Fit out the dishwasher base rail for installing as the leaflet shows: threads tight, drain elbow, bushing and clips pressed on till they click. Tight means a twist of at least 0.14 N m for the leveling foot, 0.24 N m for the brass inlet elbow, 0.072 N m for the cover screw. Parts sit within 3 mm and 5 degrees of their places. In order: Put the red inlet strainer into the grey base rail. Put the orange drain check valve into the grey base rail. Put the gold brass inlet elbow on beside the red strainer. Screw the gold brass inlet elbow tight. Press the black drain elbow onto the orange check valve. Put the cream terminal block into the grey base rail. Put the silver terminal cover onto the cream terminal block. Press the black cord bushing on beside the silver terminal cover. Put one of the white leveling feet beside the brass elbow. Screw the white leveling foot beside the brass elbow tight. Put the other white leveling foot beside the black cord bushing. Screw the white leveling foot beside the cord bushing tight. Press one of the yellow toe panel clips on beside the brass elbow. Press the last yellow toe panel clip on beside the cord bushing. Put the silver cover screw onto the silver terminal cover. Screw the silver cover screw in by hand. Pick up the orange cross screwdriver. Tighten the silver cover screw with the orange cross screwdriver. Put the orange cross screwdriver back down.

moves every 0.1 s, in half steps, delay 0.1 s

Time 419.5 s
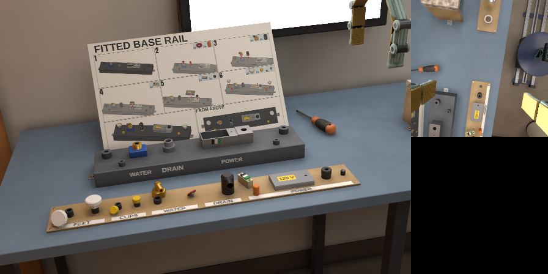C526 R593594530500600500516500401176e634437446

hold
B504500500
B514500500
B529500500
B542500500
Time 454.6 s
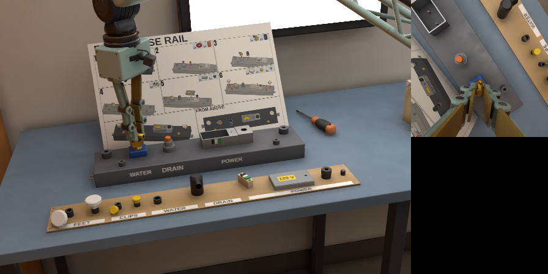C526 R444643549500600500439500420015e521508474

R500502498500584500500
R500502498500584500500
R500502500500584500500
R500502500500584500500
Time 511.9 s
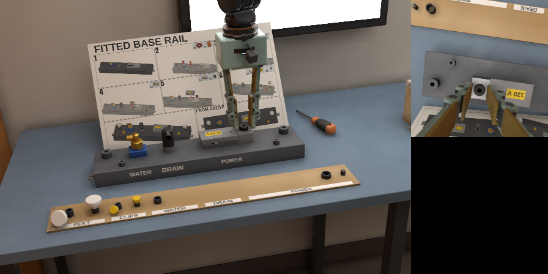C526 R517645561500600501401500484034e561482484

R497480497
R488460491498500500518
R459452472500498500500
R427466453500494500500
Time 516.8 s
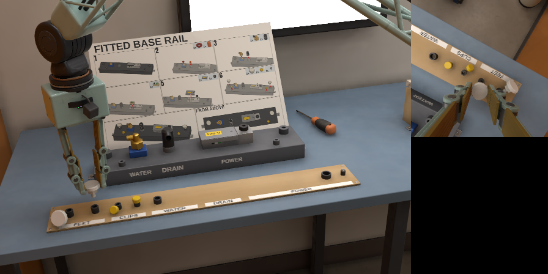C526 R423647501499600501417499445036e506497447

R500474555498426498500
R499490557500424500500
R499492557502424500500
R500494555502424500500
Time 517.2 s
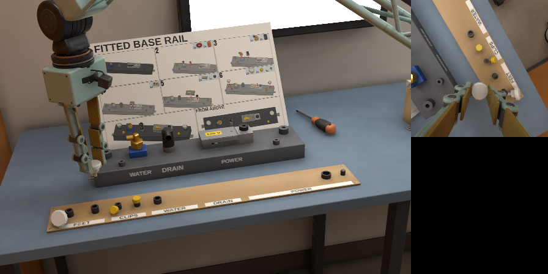C526 R423641512500600499458499409036e508500453

R500496555502424500500
R499496557502422502500
R499492557502422502500
R499494557502422500500
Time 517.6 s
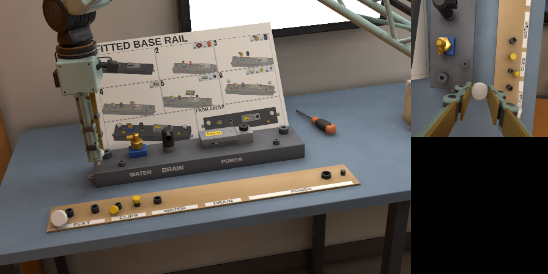C526 R423640524500600499515499401036e509506459

R500496555502422500500
R500496555502422500500
R500494555502424500500
R498498557502424500500
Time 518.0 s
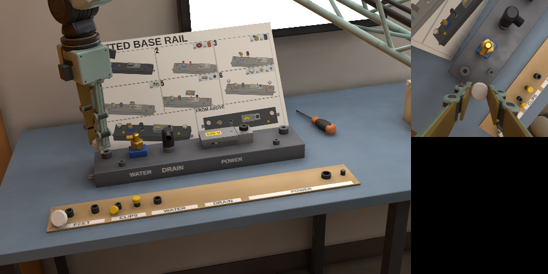C526 R423638536501600499567499426036e509514465

R500500553500426500500
R500504547502436502500
R501510533502456502500
R498510518502474502500
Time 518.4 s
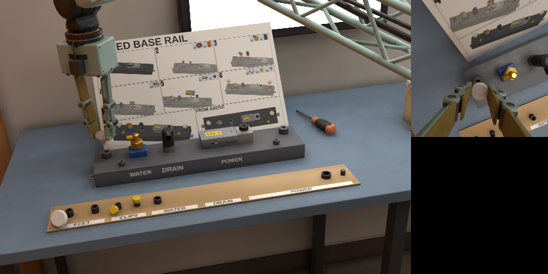C526 R423638546501600499594499467036e509524472

R498508508502488500500
hold
hold
hold
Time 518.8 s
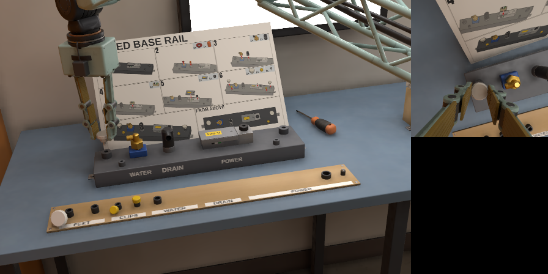C526 R423640548500600500597500475036e509526473

R498514498
R498528498
R500532500
R500520500
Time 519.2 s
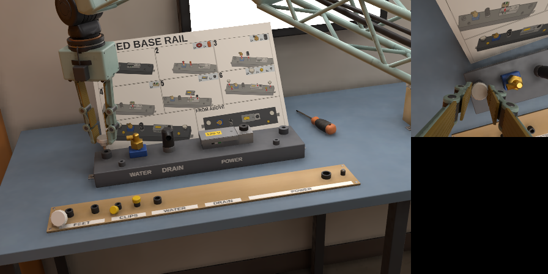C526 R423644548501600499597499475036e508527473

R500506500
hold
hold
R500502500502534500500
R500502500502568500500
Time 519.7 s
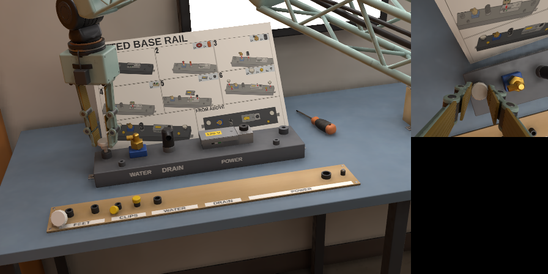C526 R423645548501600500596499472036e508528473

R500502500500582500500
R500502500500582502500
R500502500500582502500
R500502500500582500500
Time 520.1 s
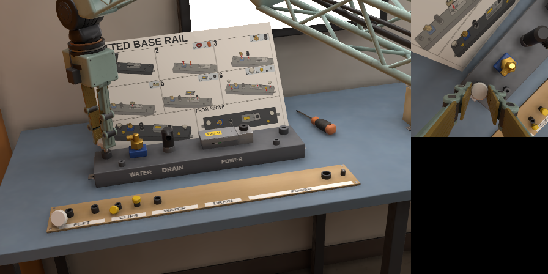C526 R423645548500600500563500423036e508528473

R500502500500582500500
R500502500500580500500
R500502500500580500500
R500502498500582500500
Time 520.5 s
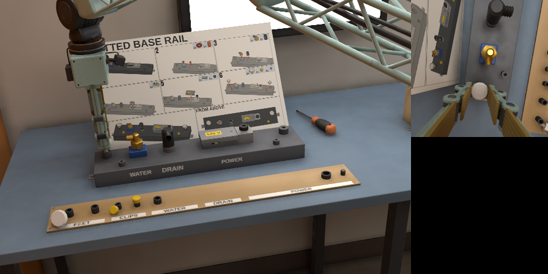C526 R423645548500600500508500400036e508528473

R500502498500582500500
R500502498500580500500
R500502498500580500500
R500502498500582500500
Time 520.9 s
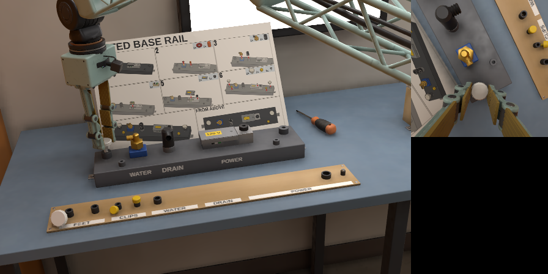C526 R423645548500600500450500413036e508528474

R500502498500582500500
R500502498500580500500
R500502498500580500500
R500502498500580500500
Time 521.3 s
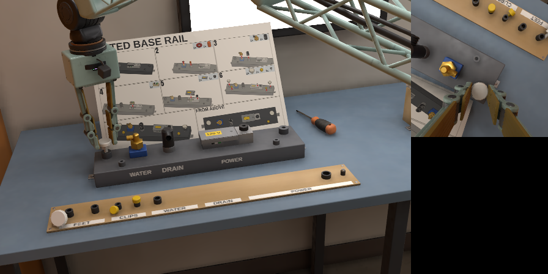C526 R423645548500600500409500458036e508528473

R500502498500582500500
R498502498500582500500
R498502498500580500500
R498502498500580500500
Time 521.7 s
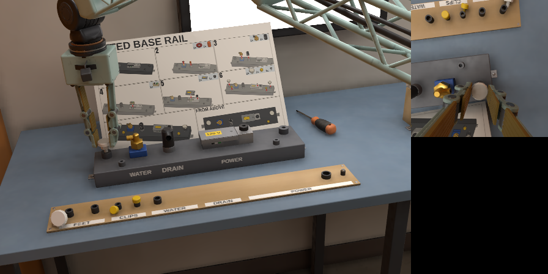C526 R423645548500600500401500517036e508528473

R498502498500580500500
R498502498500582500500
R498502498500582500500
R498502498500580500500
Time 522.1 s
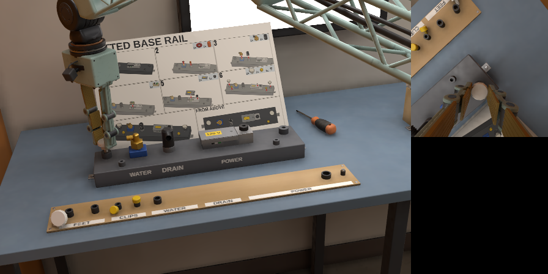C526 R423645548500600500429500570036e508528473

R498502498500580502500
R498502498500580502500
R498502500500580500500
R498502500500582500500
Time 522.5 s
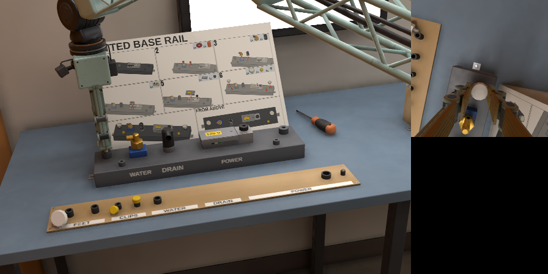C526 R423645548500600500481500598036e508527473

R498502500500582502500
R498502500500582502500
R498502500500562500510
R498502500500530500508
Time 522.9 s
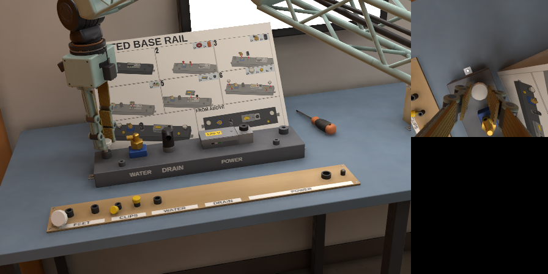C526 R423645548500600500540500592036e508528473

hold
R500500500
R500498500500480500500
R500500500500448500500
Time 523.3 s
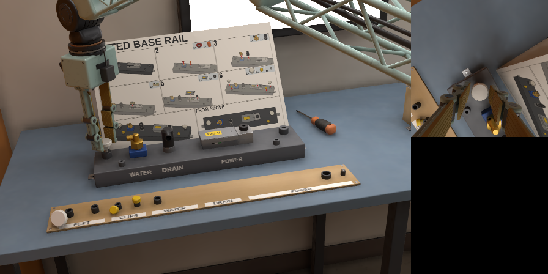C526 R423646548500600500545500589044e508528473

R500500500500424500500
R500500500500416500500
R500500500500416500500
R500500500500418500500
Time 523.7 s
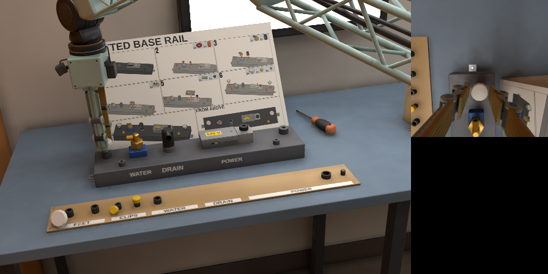C526 R423646548500600500492500600044e508528473

R500500500500418500500
R500500500500418500500
R500500500500418500500
R500500500500416500500
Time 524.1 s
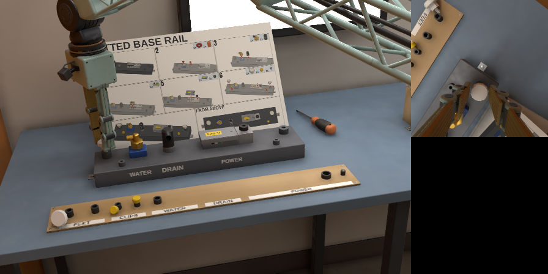C526 R423646548500600500436500577044e508528473

R500500500500416500500
R500500500500418500500
R500500500500418500500
R500500500500418500500
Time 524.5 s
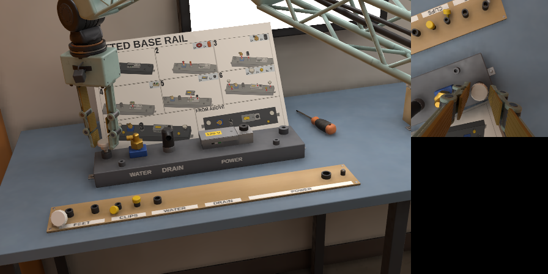C526 R423646548500600500403500525044e508528473

R500500500500418500500
R500500500500418500500
R500498500500418500500
R500500500500418500500
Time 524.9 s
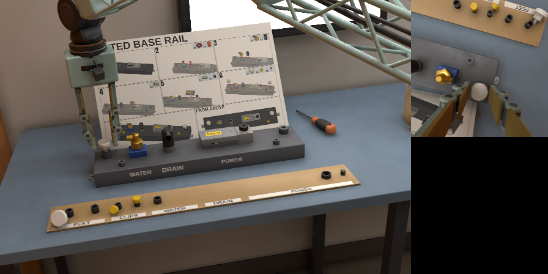C526 R423646548499600500407499464044e509527473

R500500500500416500500
R500500500500416500500
R500500500500418500500
R500500500500418500500
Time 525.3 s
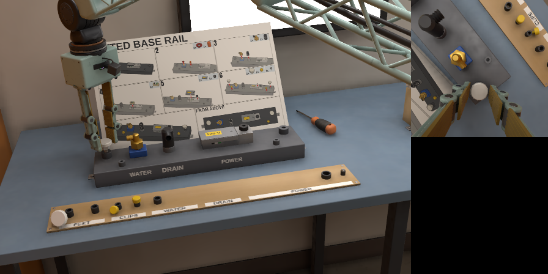C526 R423646548499600500445499416044e509528474

R500500500500418500500
R500500500500418500500
R500500500500418500500
R500502500502418500500
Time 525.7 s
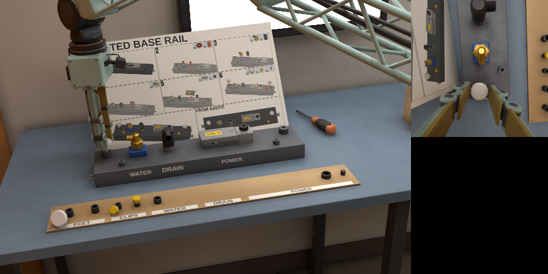C526 R423646548500600499504499400044e508528474

R500500500502418500500
R500498498500416500500
R500500500500416500500
R500502500500418500500
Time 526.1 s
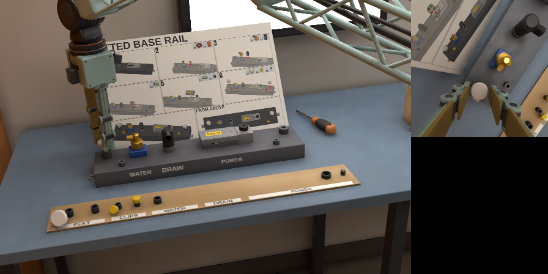C526 R423646548500600500561500421044e508528473

R500500500500418500500
R500500500500418500500
R500500500500418500500
R500500500500418500500
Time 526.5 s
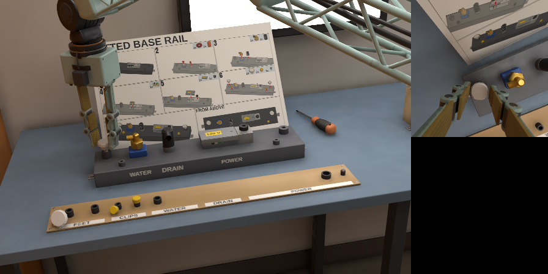C526 R423646548500600500596500471044e508528474

R500500500500442500500
R500500500500474500500
hold
R500500500500502500485
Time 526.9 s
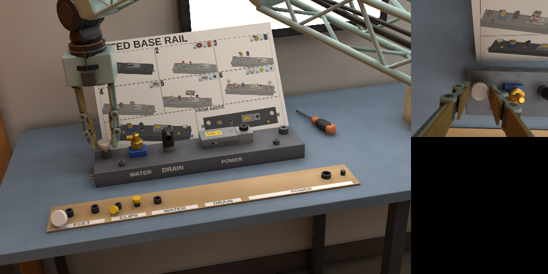C526 R423646548500600500600500505044e508528474

hold
hold
hold
hold
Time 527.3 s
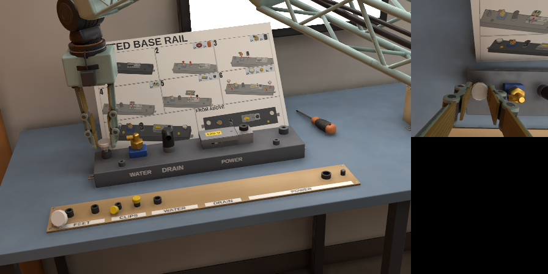C526 R423646548500600500600500504036e508528474

hold
R500500500500534500500
R500500500500568500504
R500500500500582500500
R500500500500584500500
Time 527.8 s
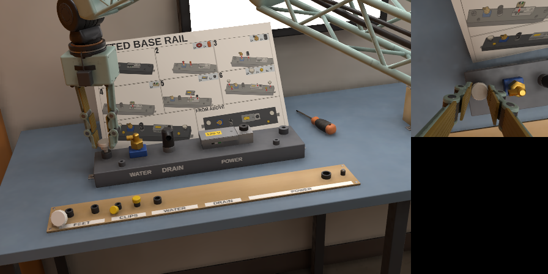C526 R423646548500600500598500480036e508528474

R500500500500584500500
R500500500500582500500
R500500500500582500500
R500500500500582500500
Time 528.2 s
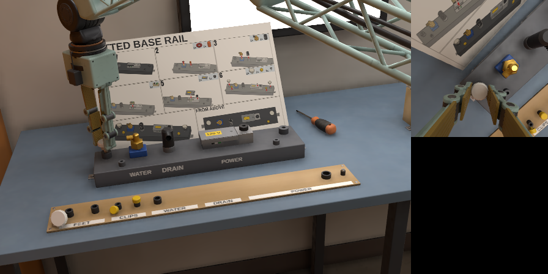C526 R423646548500600500568500427036e508528474

R500500500500584500500
R500500500500582500500
R500500500500582500500
R500500498500582500500
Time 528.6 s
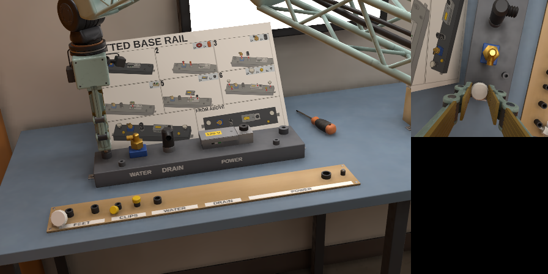C526 R423646548500600500513500401036e508528474

R500500498500584500500
R500500498500584500500
R500500498500582500500
R500500498500582500500
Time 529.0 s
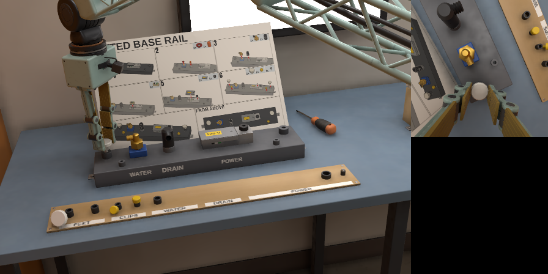C526 R423646548500600500453500412036e508528473

R500500498500582500500
R500500498498584500500
R500500498498584500500
R500500498500582500500
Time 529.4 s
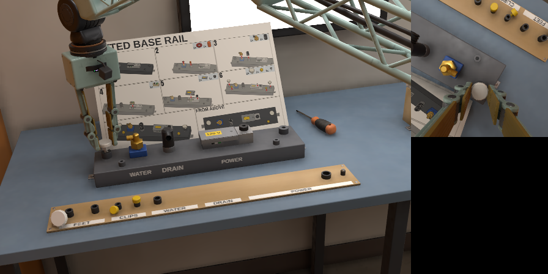C526 R423646548500600500410500456036e508528473

R500500498500582500500
R498500498500582500500
R498500498498582500500
R498500498500584502500
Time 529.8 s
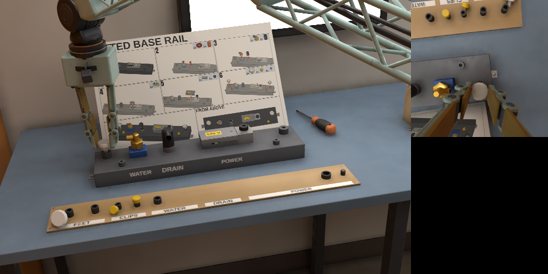C526 R423646548500600501401500516036e508528473

R498500498500584502500
R498500498500582500500
R498500498500582500500
R498500498500582502500
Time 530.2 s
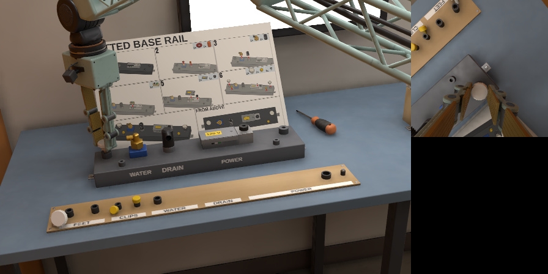C526 R423646548500600501429500570036e508528473

R498500498500582502500
R498500500500582502500
R498500500500584500500
R498500500500584500500
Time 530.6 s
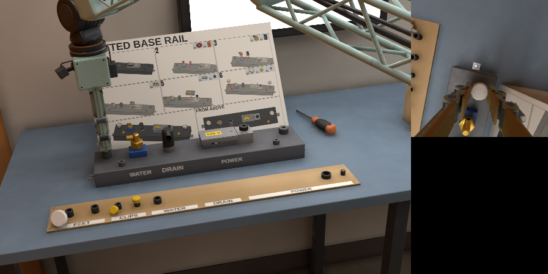C526 R423646548500600500483500598036e508528473

R498500500500582502500
R498500500500572502510
R498500500500542500508
hold
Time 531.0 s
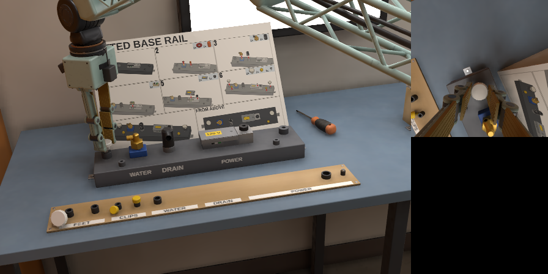C526 R423646548500600500541500591036e508528473

hold
hold
hold
R500500500500490500500
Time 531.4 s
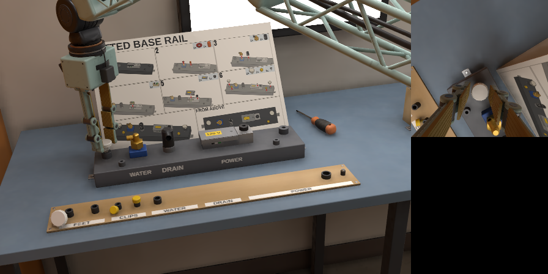C526 R423646548501600500546500589044e508529473

R500500500500458500500
R500500500500430500500
R500500500500418500500
R500500500500416500500
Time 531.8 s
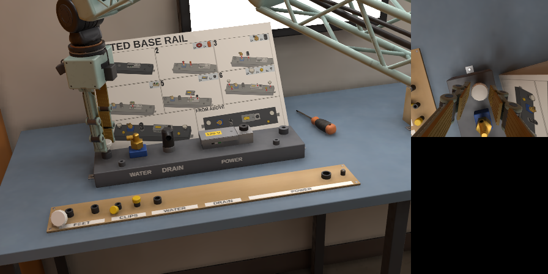C526 R423646548500600500512500599044e508529473

R500500500500416500500
R500500500500418500500
R500500500500418500500
R500500500500418500500
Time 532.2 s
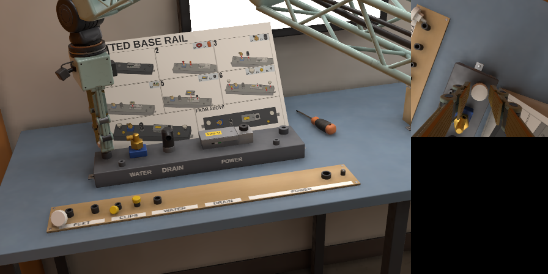C526 R423646548500600500452500588044e508528473

R500500500500418500500
R500500500500416500500
R500500500500416500500
R500498500500418500500
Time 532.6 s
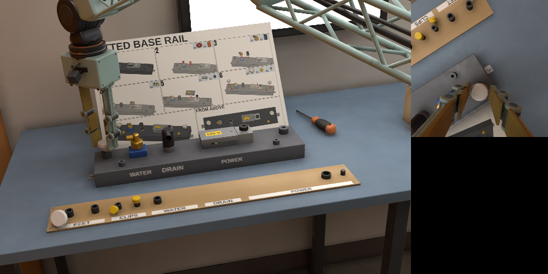C526 R423647548500600500410500543044e508528473

R500500500500418500500
R500500500500418500500
R500500500500418500500
R500498500500418500500
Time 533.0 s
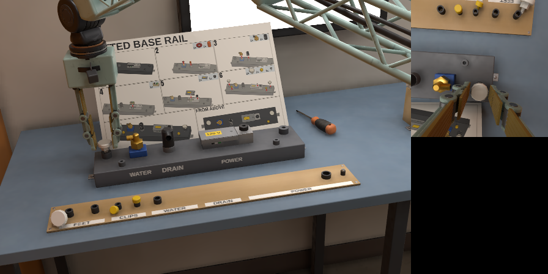C526 R423646548500600500401500484044e508527473

R500500500500418500500
R500500500500416500500
R500500500500416500500
R500500500500418500500
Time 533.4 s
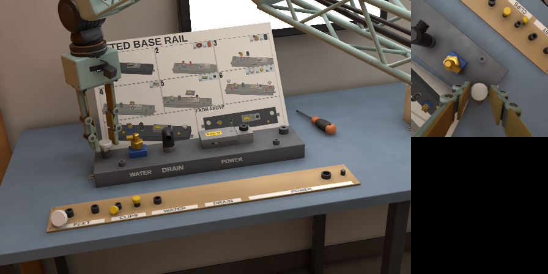C526 R423646548499600500430499429044e509527473

R500500500500418498500
R500500500500418498500
R498500500500418500500
R500502500500418500500
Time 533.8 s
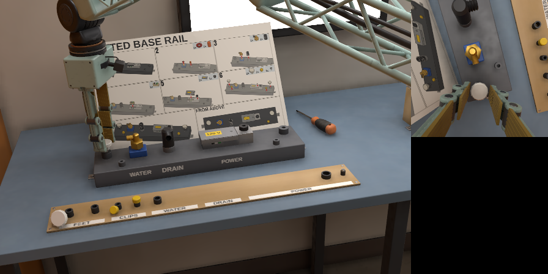C526 R423646548500600500484500401044e508528473

R500502500500418500500
R500500498500416500500
R500500500500416500500
R500500500500418500500
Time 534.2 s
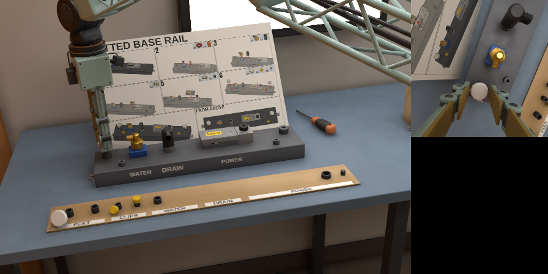C526 R423646548500600500544500410044e508528473

R500500500500418500500
R500500500500418500500
R500500500500418500500
R500502500500418500500
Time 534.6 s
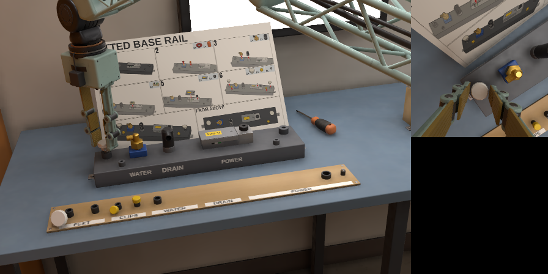C526 R423646548500600500588500452044e508529473

R500500500500418500500
R500498500500432500500
R500500500500464500500
hold
